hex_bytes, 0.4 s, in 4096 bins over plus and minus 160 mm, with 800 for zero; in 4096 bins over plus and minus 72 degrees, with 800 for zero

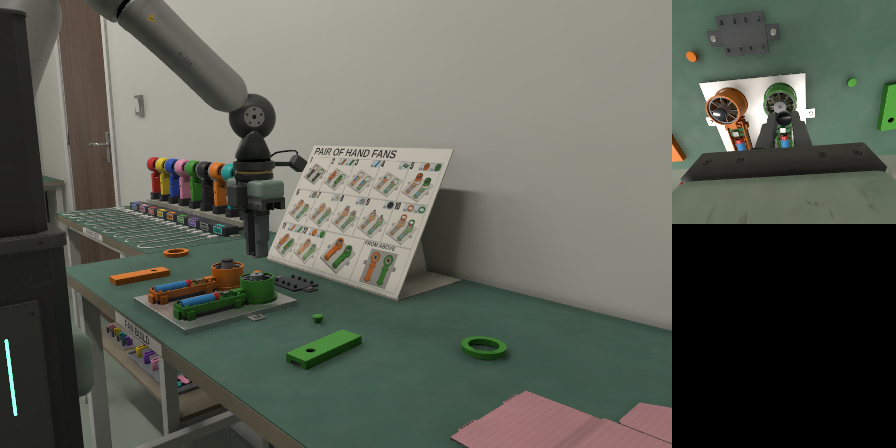R -138 202 892, 0 100 0, 65 0 -76, 20. Base. Camera 304, 0 18 98, 100 1 0

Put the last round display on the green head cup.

8267B28B5800800800FFF800800800
